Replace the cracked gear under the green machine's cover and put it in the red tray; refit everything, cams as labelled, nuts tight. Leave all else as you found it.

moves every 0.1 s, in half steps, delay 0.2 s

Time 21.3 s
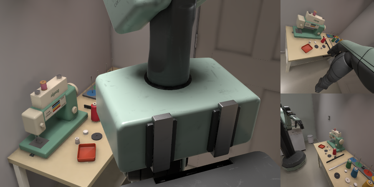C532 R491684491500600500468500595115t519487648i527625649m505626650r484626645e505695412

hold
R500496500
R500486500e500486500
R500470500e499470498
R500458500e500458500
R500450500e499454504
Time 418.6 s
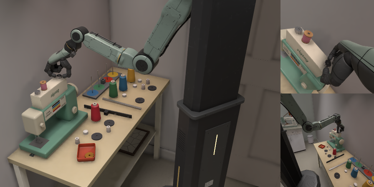C532 R398705607500600501400500507017t522531629i523582630m508552589r487548580e506666576

R500500500500458500500
R501500502500480500500
R500500500
hold
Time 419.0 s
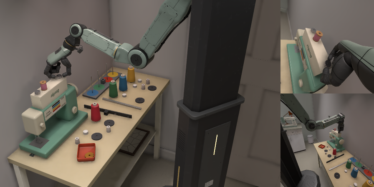C532 R398705606500600501405500469017t522531629i523582630m508552589r487548580e501662582

Rt500503500i500497500
Rt500505500i501494501
Ri501494501
Ri501495500
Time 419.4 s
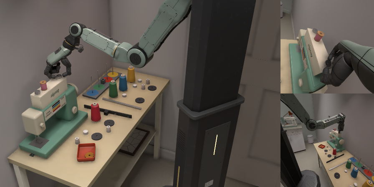C532 R398705606500600500406500467017t522531629i523581630m508552589r487548580e500662583

Rt500497500i500499500
Rt501507496i502490495m500500498r500500498
Rt502518491i503481489m500500496r500500496
Rt503525488i505476485
R502498501500510500500m500500496r500500496
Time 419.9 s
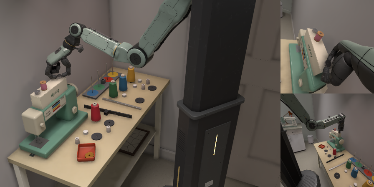C532 R398705606500600500406500467011t522534628i524576631m508552589r487548579e500662583

R502496501500528500500t503525488i505476486m500500496r500500497
R502496499500540500500i505476487m500500496r500500497
R502498499500542500500m500500496r500501497
R502498501500542500500m500500496r500501497
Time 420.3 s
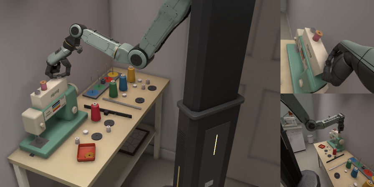C532 R398705606500600500403500477007t522537628i524574629m508552584r487548574e502663581

R502498501500542500500
R502498499500542500500t504523488m500500497r500501497
R502498499501542502500t504522488i505477487m500501497
R502498499502542499500
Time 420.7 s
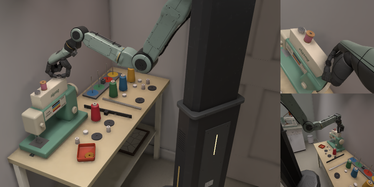C532 R398705606500600500400500509007t521537628i524574630m508553579r487549571e506666576

R502498501502542499500t505521489i505478488r500502498
R502498499500542500500
R502498499500542500500i504479488m500501500
R502498499500544500500t505521490i504480489
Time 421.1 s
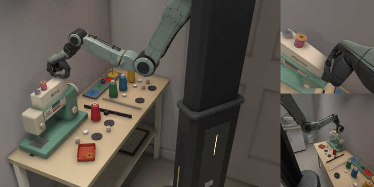C532 R398705606500600500409500541008t521537628i524574630m508553576r487550568e508667572

R502498499500544500500
R501500498500542500500
R501498498501542498500t506519490
R502498499501544498500i501481490
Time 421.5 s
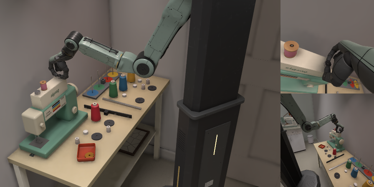C532 R399705606499600500427500568008t519537628i526574630m508554576r487552567e506667569

R502500499500544500500t508519491
R499498498500534500500
hold
Rt509517492i495483490
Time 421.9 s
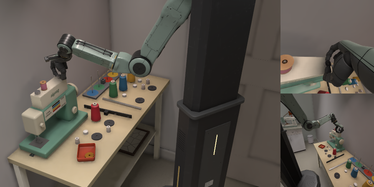C532 R399705606500600500449500586007t518537628i530573630m508554576r487552567e501665567

Rt510516492i495484491
Ri494485491
Rt505508497i494488494
R498500499500502500500t499500500i501499500
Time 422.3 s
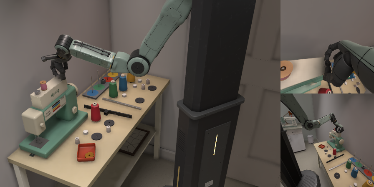C532 R399705606500600500459500591006t518538628i533572630m508554576r487552567e499664567

hold
Rt500500499i504499499
R498500501499502498500t501499499i501500499
Rt501498499i501501499m500500501r500500501
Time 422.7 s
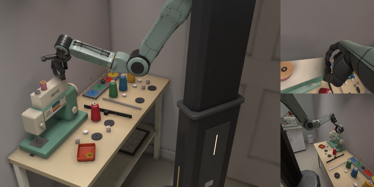C532 R399705606500600501460499591009t517537629i532574631m508554576r487552567e499664566

Rt503495500i496507500m500499506r500498505
Rt505492502i494509500m500500507r500498506
Rt506492501i493507500m500500507r500499506
R502502499498498501500t504497500i495502500m500500507r500499507
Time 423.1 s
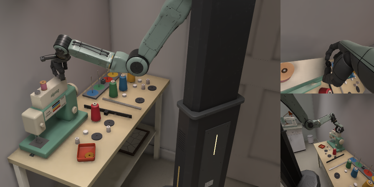C532 R399705606500600500460500592014t518533628i531578631m508554579r487551570e498664566

R502502499500486500500t501502499i497500500m500499506r500499506
R501500502500470500500i497500500m500499505r500499505
R501498502500456500500i498500500
R501500502500448500500
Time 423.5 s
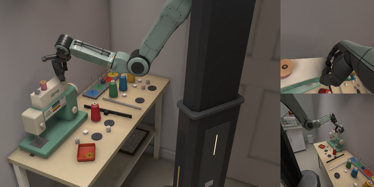C532 R399705606500600500453500588020t523529629i525582631m508553588r487549578e499664567

R499500502499446502500t500501500
R499500502499452502500
R500500500500470500500
hold
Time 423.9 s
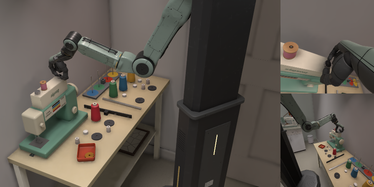C532 R399705606500600500423500564018t522530629i523582631m508553589r487549579e505667569

hold
Rt500501500i500498500
Rt500505500i501495500
Rt500508500
